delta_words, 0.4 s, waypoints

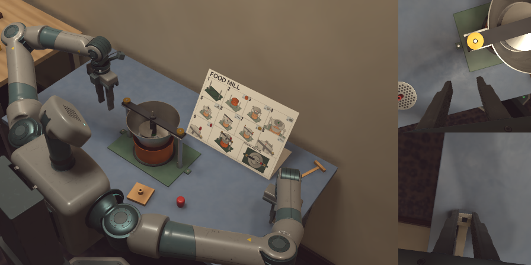R 345 1471 953, 0 100 0, -83 0 55, 24. L -308 1270 1349, 0 100 0, 72 0 -70, 47. Base. Camera 1498, 3 73 69, 100 -4 0

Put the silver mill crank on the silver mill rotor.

R left 99 up 89 away 75 cw 22 close 23 L right 0 tipaway 0 B500500500
